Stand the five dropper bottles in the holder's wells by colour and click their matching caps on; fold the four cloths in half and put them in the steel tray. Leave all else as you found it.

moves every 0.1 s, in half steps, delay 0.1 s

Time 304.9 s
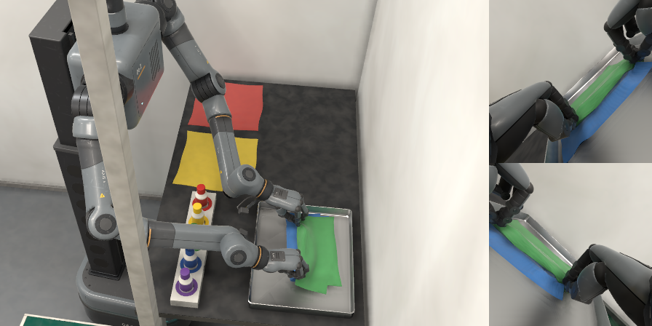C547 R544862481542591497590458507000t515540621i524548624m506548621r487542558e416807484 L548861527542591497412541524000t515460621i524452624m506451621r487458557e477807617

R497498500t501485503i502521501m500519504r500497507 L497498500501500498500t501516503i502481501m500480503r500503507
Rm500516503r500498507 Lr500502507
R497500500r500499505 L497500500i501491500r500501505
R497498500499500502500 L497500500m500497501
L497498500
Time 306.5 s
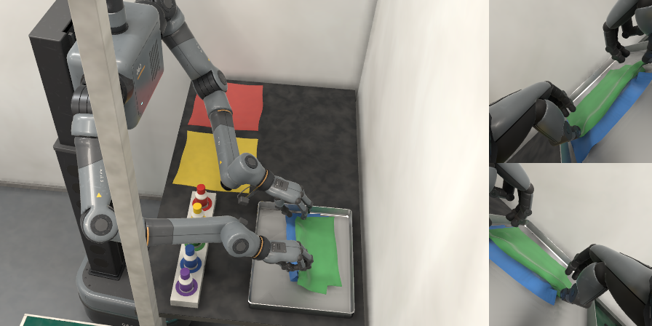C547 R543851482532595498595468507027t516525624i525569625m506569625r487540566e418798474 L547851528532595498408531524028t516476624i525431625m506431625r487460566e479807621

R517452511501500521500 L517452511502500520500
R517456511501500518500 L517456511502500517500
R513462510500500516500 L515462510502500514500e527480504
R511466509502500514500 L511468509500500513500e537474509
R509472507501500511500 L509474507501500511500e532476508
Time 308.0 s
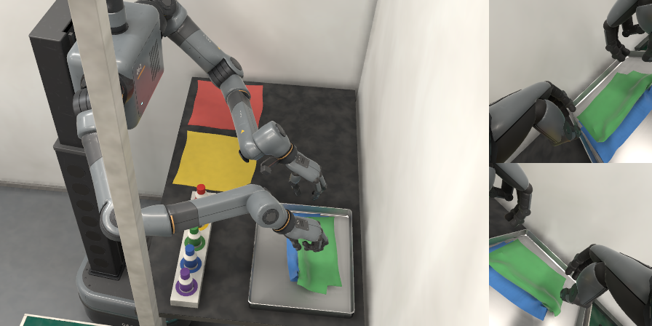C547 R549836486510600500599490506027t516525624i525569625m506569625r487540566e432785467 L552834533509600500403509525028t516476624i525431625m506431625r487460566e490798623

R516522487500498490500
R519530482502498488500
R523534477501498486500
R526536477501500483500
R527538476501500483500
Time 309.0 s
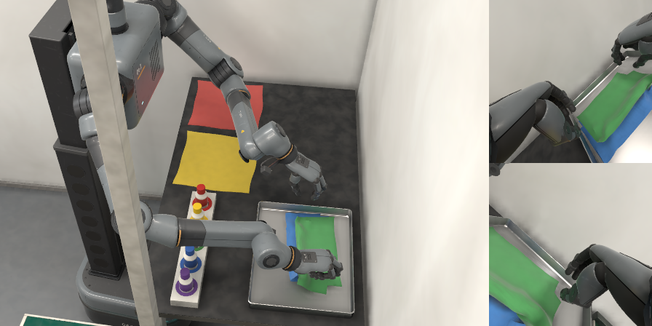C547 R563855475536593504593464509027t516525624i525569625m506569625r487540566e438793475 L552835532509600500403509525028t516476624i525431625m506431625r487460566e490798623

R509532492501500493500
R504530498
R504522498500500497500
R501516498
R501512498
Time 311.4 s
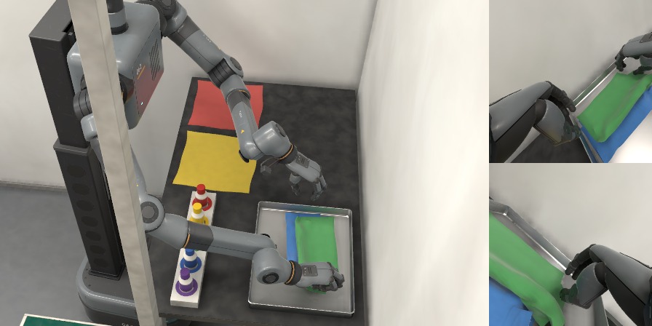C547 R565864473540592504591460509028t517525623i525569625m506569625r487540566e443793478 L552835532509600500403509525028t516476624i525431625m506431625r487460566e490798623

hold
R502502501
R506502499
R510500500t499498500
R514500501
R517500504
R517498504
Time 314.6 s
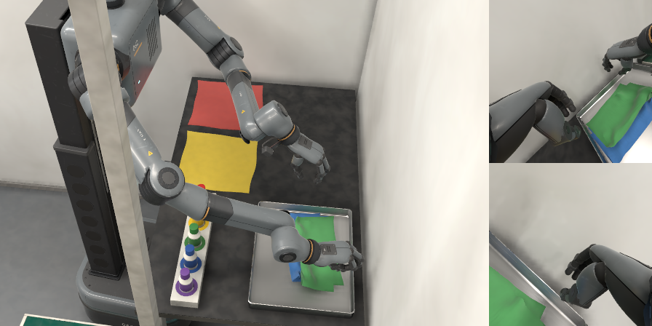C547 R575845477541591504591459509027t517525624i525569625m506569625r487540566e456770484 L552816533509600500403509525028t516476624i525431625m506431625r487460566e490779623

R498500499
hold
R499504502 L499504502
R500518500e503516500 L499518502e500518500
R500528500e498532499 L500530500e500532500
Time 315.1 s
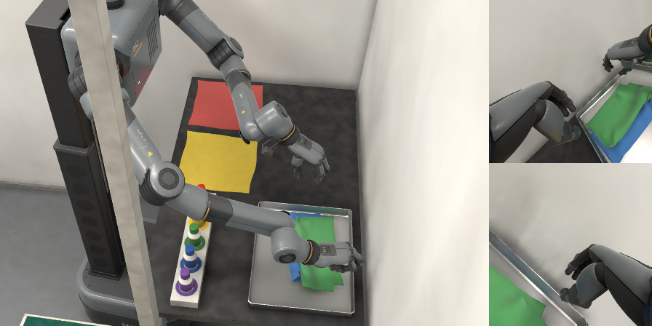C547 R575847477541591504591459509027t517525624i525569625m506569625r487540566e456771484 L552818533509600500403509525028t516476624i525431625m506431625r487460566e490780623

R501528498e498532499 L500528500e500530500
R501512498e500514500 Le502514501
Re500504500
hold
hold
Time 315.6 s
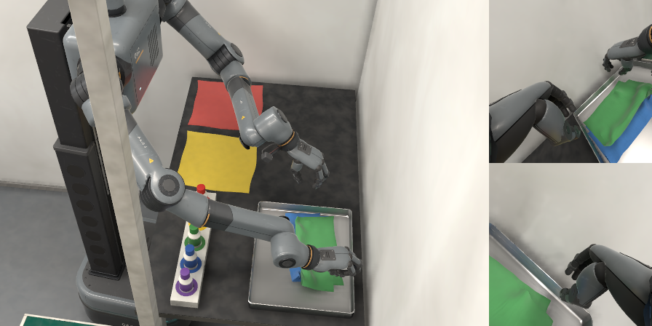C547 R575850477541591504591459509027t517525624i525569625m506569625r487540566e456776483 L552821533509600500403509525028t516476624i525431625m506431625r487460566e490784623

hold
R500504503500504500500t500502500i500497500m500497500 L501502498
R494506498500508500500t500505500i499494500m500494500
R486510492501514498500
R486510489501518496500t500504500i500496500m500496500
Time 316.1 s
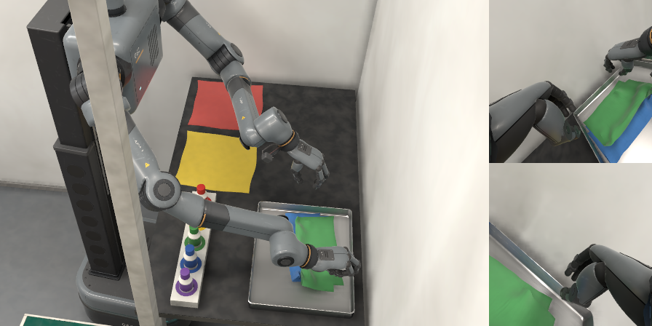C547 R574852477541591502591459504019t517529624i525564625m506564625r487540566e452783488 L552821532509600500403509525028t516476624i525431625m506431625r487460566e490784623

R482518488500522497500i500498499m500498499
R480522487500524497500t500506498i500496498m500496498r500500499
R479526488500520497500t499500500i500499500m500499500r500500501
R483528492498516499500t500504499i500498500m500498500r500500499
R489526494498510499500t501506499i500497500m500497499r500500497
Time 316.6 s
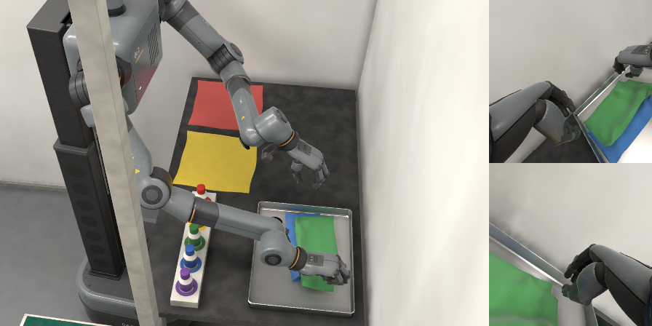C547 R569857474543590495590457488012t517532623i525561624m506561624r487540567e447794500 L552821532509600500403509525028t516476624i525431625m506431625r487460566e490784623

R493524499t500499500i500501500m500501500r500500501
R496520499t500497501r500500501
R497516500r500500502
R497510500500502500500
R497506500
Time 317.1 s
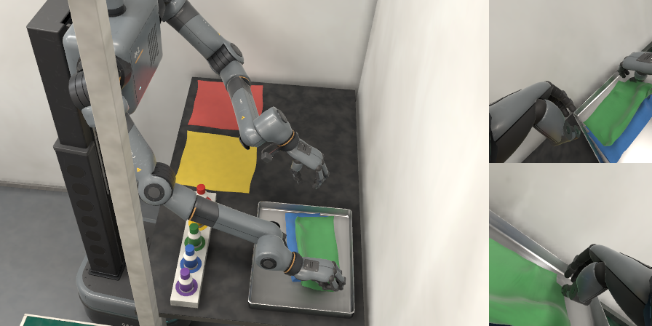C547 R567863473543590493589457485013t517532623i525562624m506562624r487540567e449795506 L552821532509600500403509525028t516476624i525431625m506431625r487460566e490784623

hold
hold
R501500498
hold
hold
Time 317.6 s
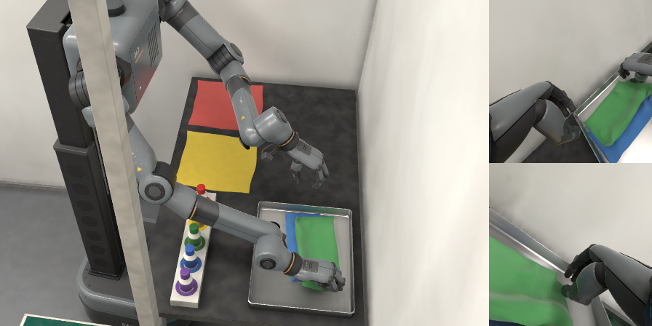C547 R567863473543590493589457485014t517531623i525562624m506562624r487540567e449795506 L552821532509600500403509525028t516476624i525431625m506431625r487460566e490784623

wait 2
R500502500
hold
R502502501
R502502501
R502502501
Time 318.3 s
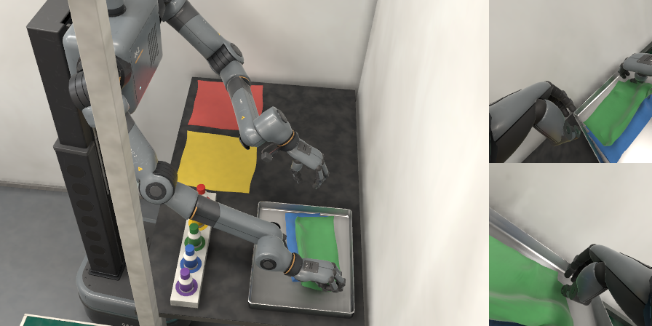C547 R568864473543590493589457485014t517531623i525562624m506562624r487540567e450795506 L552821532509600500403509525028t516476624i525431625m506431625r487460566e490784623

R500502500
R500504500
hold
R500502500
hold
Rt499499500
hold
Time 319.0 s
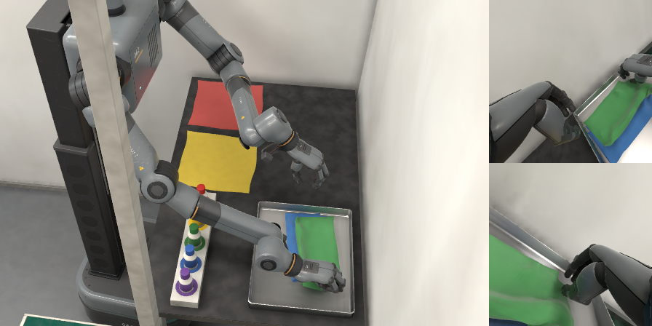C547 R568865473543590493589457485013t517532623i525562624m506562624r487540567e451794506 L552821532509600500403509525028t516476624i525431625m506431625r487460566e490784623

hold
R503502500
Rt500498501
R500502500
hold
R500502500t500497501
R506502499
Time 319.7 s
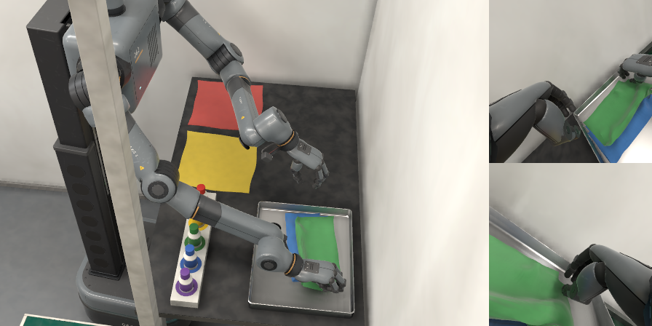C547 R568865473543590493589457485012t517533624i525562624m506562624r487540567e451794506 L552821532509600500403509525028t516476624i525431625m506431625r487460566e490784623

R510502500
R512502502
R513502503
R513500503
R512500502
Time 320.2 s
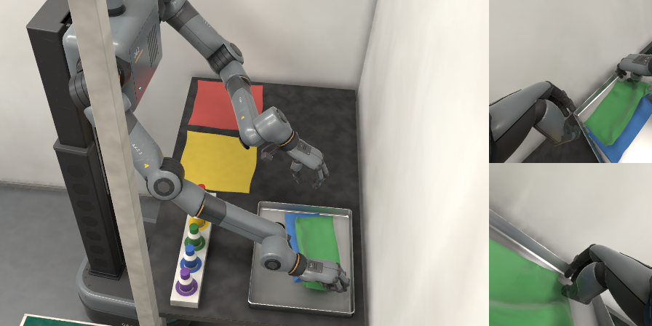C547 R571864473543590493589457485014t516532624i525562624m506562624r487540567e455792506 L552821532509600500403509525028t516476624i525431625m506431625r487460566e490784623

R513500503
R512498502t501498500
R512498502
R509500502
R509498502
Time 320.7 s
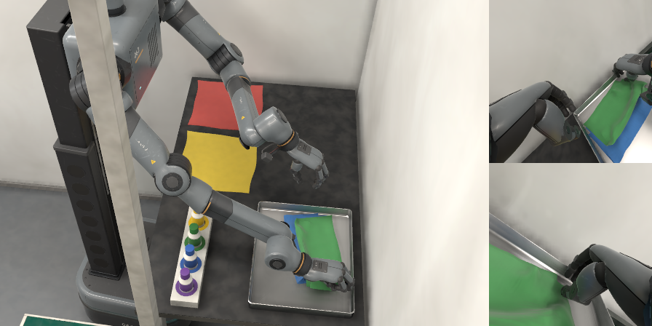C547 R574864474543590493589457485015t517530624i525562624m506562624r487540567e461788507 L552821532509600500403509525028t516476624i525431625m506431625r487460566e490784623

Rt500501499
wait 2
Rt499501500
hold
R500498503 Lt501504500i500495500m500495500
R499490502 L499500502t501510500i501490500m500490500
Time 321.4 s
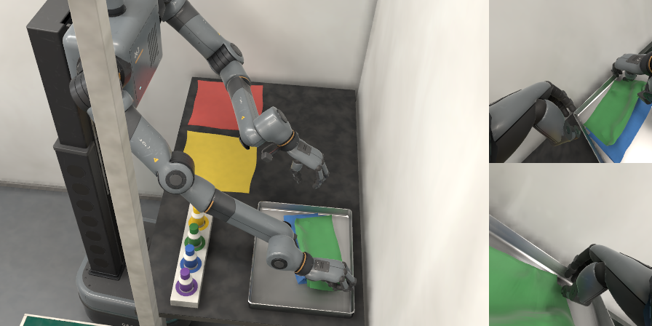C547 R575864474543590493589457485014t517531623i525562624m506562624r487540567e462787508 L552821532509600500403509525028t516476624i526431625m506431625r487460566e490784623

R494480501 L498500503t500514500i501486500m500486500
R490470500 L496502505
R486462504500498500500 L495502506
R480458512500496503500 L494504511
R471456523501494508500 L492506517499500502500
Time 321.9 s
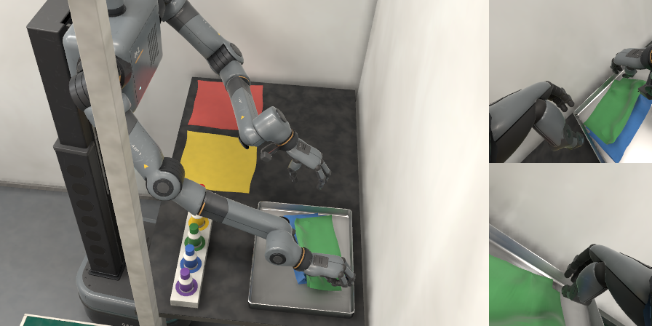C547 R572857475542590493589457486014t516531623i525562624m506562624r487540567e450795506 L552822534509600500403509525056t516490624i527417625m506416625r487460566e490785625

R463454534501492511500 L489508520
R459452542500490513500 L488510524500500503500
R458452546500488513500 L488508524
R457452548502488514500 L489508527500500503500
R456454549502488514500 L488510528499500504500
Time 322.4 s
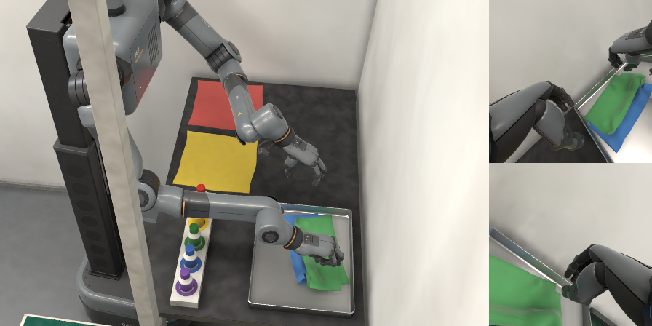C547 R561844485532595497594468493014t516531623i525562624m506562624r487540567e435800501 L549824540507600499403507525057t516490624i527417625m506416625r487460566e487788631

R458460553502488514500 L485512534
R458470559502490514500 L482512542
R459480564500492516500 L480514551500500503500
R459490567499494514500 L479514558
R462496570500494513500 L480516563500500503500e481508559
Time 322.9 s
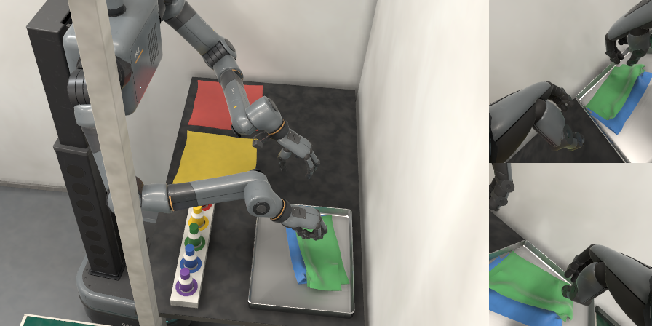C547 R549836501519598500598481501014t516531623i525562624m506562624r487540567e427802501 L544828551504600499403505525057t516490624i527417625m506416625r487460566e483792643

R462498570500494513500 L480516563500500503500
R463498565500494513500 L479514558502500504500
R465498559501496511500 L480512553
R469498555500496510500 L483512550500500503500
R470500550500496510500 L484512546
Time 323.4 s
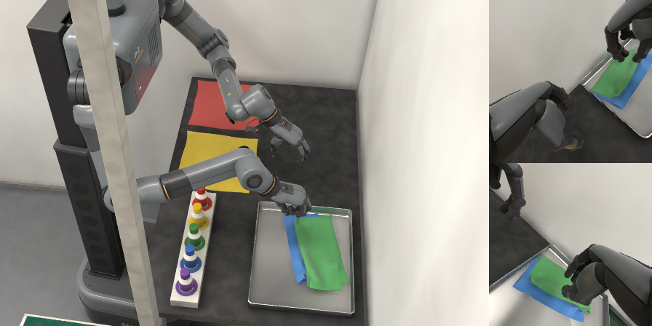C547 R540835517510600500599490506014t516531623i525562624m506562624r487540567e424804505 L539831566502600499403502525057t516490624i527417625m506416625r487460566e477793655

R475500544501496508500 L486510540
R479498539499496507500 L488508534502500501500
R482498532499498507500 L490508528
R486500524 L493506522500500503500
R488500518500498503500 L493504518
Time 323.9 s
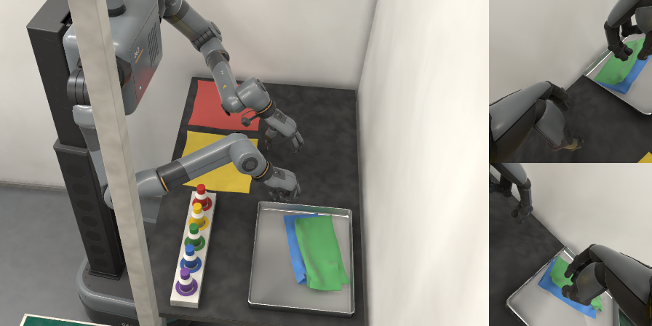C547 R533835529502600500600498509014t516531623i525562624m506562624r487540567e423805508 L536834577501600500403501525057t516490624i527417625m506416625r487460566e472793665

R492500514500498503500 L496502512
R497500508 L497502508
hold
hold
hold
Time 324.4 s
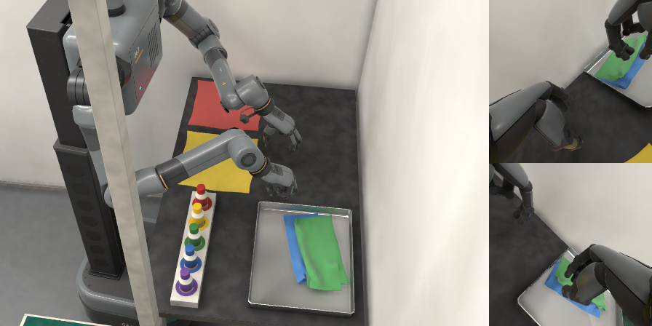C547 R531835532500600500600500510014t516531623i525562624m506562624r487540567e422806509 L534835580500600500403500525057t516490624i527417625m506416625r487460566e470793668

Le494508495
Le471528479
L501498498e449542462
Le443544452
L500500500e443540449
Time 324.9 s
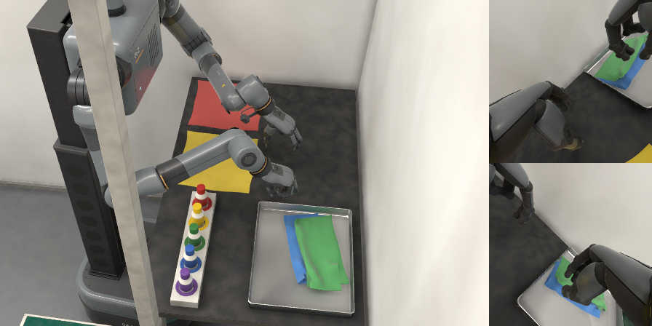C547 R531835532500600500600500510014t516531623i525562624m506562624r487540567e422806509 L535834579500600500403500525057t516490624i527417625m506416625r487460566e461800660

Le442534444
L502500501e445528441
R499500502 Le462518457
hold
hold
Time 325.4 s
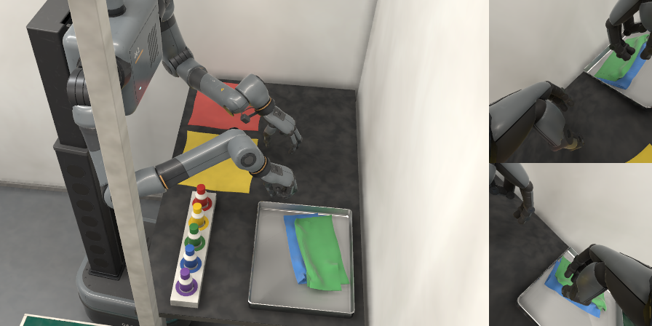C547 R531835532500600500600500510014t516531623i525562624m506562624r487540567e422806509 L535835580500600500403500525057t516490624i527417625m506416625r487460566e450807649

hold
R498502506t500494500i501506500m500506500 L498502506
R494506511t500489500i501512500m500512500 L494506511
R489508517t500484500i502516500m500516500 L491508518
R487512523t500483500i502516500m500516500 L488510524
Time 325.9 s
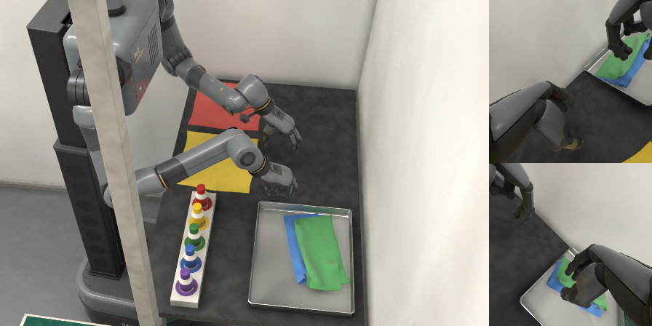C547 R530836534500600500600500510029t516524623i526570624m506570624r487540567e421806510 L534836581500600500403500525057t516490624i527417625m506416625r487460566e449807650

R483516530499502502500m500511500 L486516530500502500500
R481520536 L481520536
R476522543500502500500 L479522542
R474524548 L477524548501502498500
R473526550500502500500e485502503 L476526550
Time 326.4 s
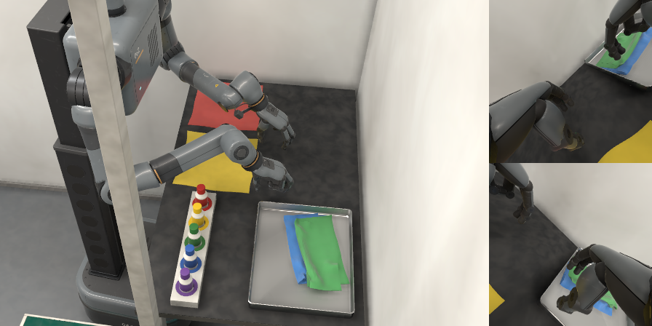C547 R524841545500600500600500508057t516510623i527583624m506583624r487540567e416808516 L529841593500600500404500527057t516490624i527417625m506416625r487460566e439805660

R472526552e488500496 L476526550500502500500
R470528548500502500500e481502508 L474526548
R467528545 L469528545500502500500
R461528543 L464528543
R456526539500502500500 L459526539
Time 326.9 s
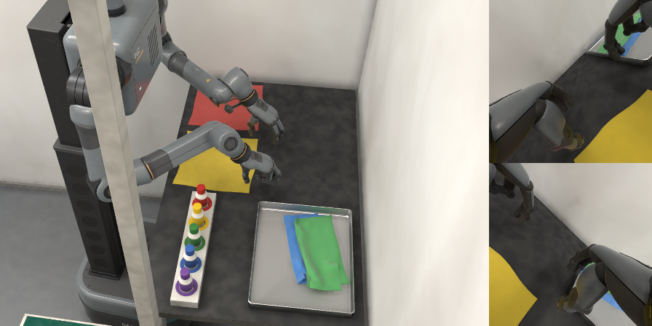C547 R515849558500600500600500507057t516510623i527583624m506583624r487540567e410808518 L521849606501600500404500528057t516490624i527417625m506416625r487460566e427801670

R454524532 L457524532500502500500
R456524526 L457522525
R461522520501500498500 L461520520501500498500
R463518517 L465520518
R468516515500502500500 L470516515498502499500
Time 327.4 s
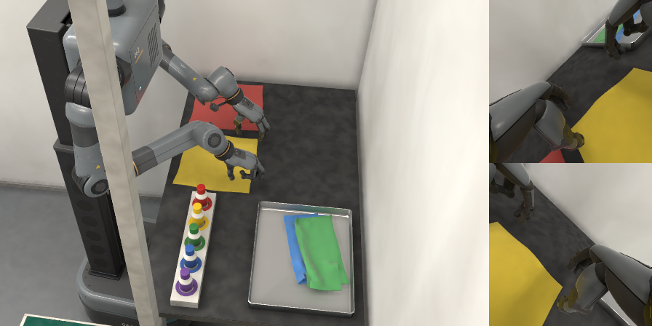C547 R504855566501600500600499506057t516510623i527583624m506583624r487540567e400808521 L510855613501600501404501529057t516490624i527417625m506416625r487460566e415796674

R473514514498502499500 L475514516
R477512513 L480512512
R481510511 L483510509
R488506506 L488506506
R490504503 L491504505
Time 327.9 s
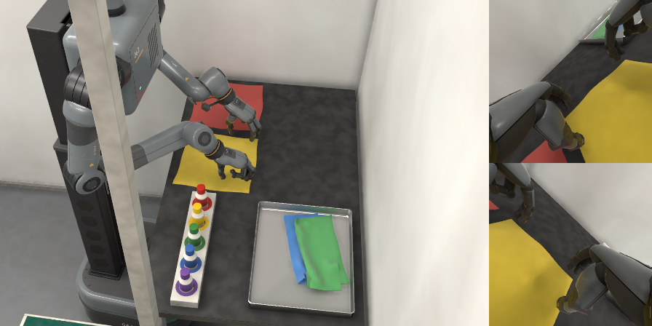C547 R498858569502600499600498505057t516510623i527583624m506583624r487540567e396807523 L504858616502600500405502530057t516490624i527417625m506416625r487460566e409793676

hold
R499502502
hold
hold
R494500501 L496502499
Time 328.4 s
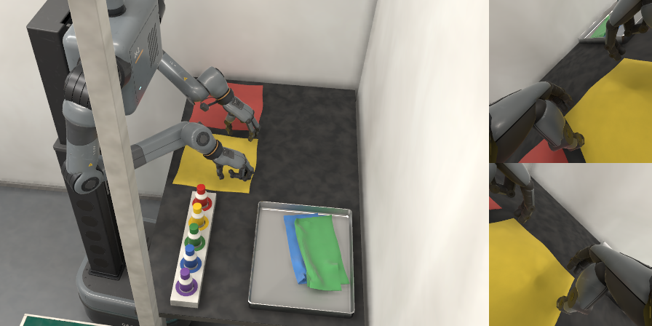C547 R497858569501600499600499505057t516510623i527583624m506583624r487540567e395807523 L503858616502600500405502530057t516490624i527417625m506416625r487460566e409793676

R489502501 L489502501501500498500
R483504502 L482504503
R479506504 L479504504
R473508504501500498500 L475506503
R469508506 L469508503
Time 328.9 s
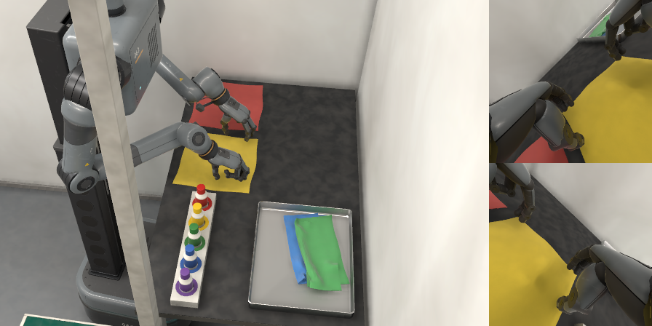C547 R492860570502600500600498505057t516510623i527583624m506583624r487540567e391806523 L499859617502600500405502530057t516490624i527417625m506416625r487460566e404791676

R468508505 L468508505
R471508505 L471508505
R476512504e485494493 L476512504
R485516503 L483516502
R492518501 L492516501
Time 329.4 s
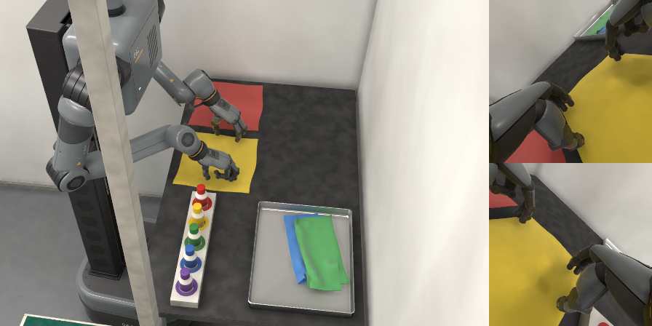C547 R485862571502600500600498505057t516510623i527583624m506583624r487540567e386804522 L491862618502600500405502530057t516490624i527417625m506416625r487460566e397788674

R497518500 L499516502e502500501
R500514500 L502514501498500499500e504502501
R500508500 L500508500
R500504500 L500504500
hold
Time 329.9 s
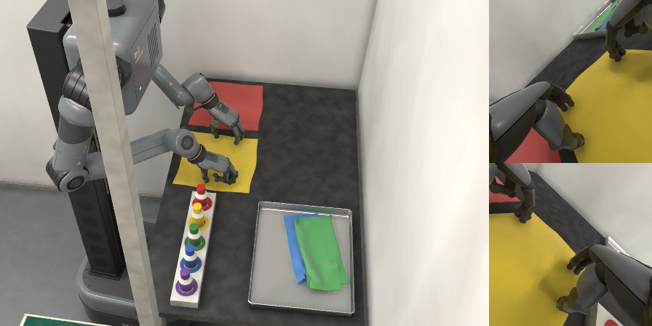C547 R485866571502600500600498505057t516510623i527583624m506583624r487540567e386804522 L491865619503600500405503530057t516490624i527417625m506416625r487460566e398788674

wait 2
R500502500 L500502500
R500506500 L500506500
R500506500 L500506500
R500506500 L500506500
R500508500 L500506500
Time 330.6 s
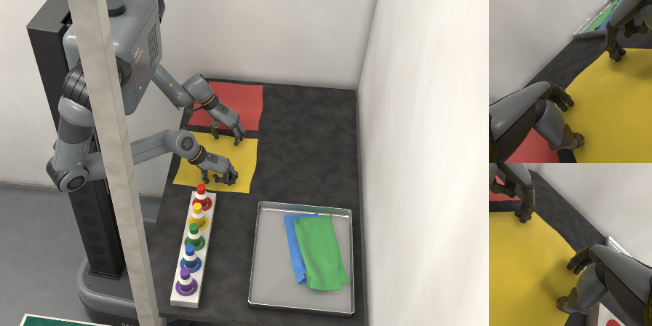C547 R485867572502600500600498505057t516509623i527583624m506583624r487540567e386804522 L491866618503600500405503530057t516490624i527417625m506416625r487460566e398788674

Rt501501500 L500506500
R500506497 L500508500
Lt501500500
Rt501501501
R500506500t501501501
